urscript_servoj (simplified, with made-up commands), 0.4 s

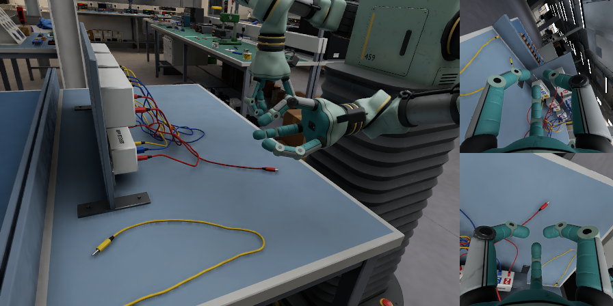R joints 102 13 -102 94 -105 95 153, 471 2 153, -6 2 -100, 24 97 1, 26, tips 0 -21 133, 18 10 133, -19 11 133. L joints 88 45 -121 128 8 -96 -38, 592 184 192, 99 -11 -10, 10 -1 100, 26, tips 0 21 147, 18 -10 146, -18 -10 147. Torso joints 401. Base. Camera 861 564 384, -42 -79 -46, -90 43 8
right: servoj([1.7723, 0.2239, -1.7734, 1.6379, -1.8289, 1.6662, 2.6737])
right: rq_move(208)
right: set_thumb([0.000, -0.021, 0.133])
right: set_index([0.018, 0.010, 0.133])
right: set_middle([-0.019, 0.011, 0.133])
left: servoj([1.5372, 0.7886, -2.1085, 2.2292, 0.1393, -1.6674, -0.6581])
left: rq_move(209)
left: set_thumb([0.000, 0.021, 0.147])
left: set_index([0.018, -0.010, 0.146])
left: set_middle([-0.018, -0.010, 0.147])
set_torso([0.401])
set_base([0.000, 0.000, 0.0000])

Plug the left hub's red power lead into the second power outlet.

right: servoj([1.6090, 0.1303, -1.8205, 1.5356, -1.9142, 1.5543, 2.7545])
right: set_thumb([0.000, -0.022, 0.132])
right: set_middle([-0.018, 0.010, 0.133])
left: servoj([1.6209, 1.0238, -2.1439, 2.3149, 0.0059, -1.4281, -0.7691])
left: rq_move(208)
set_torso([0.400])
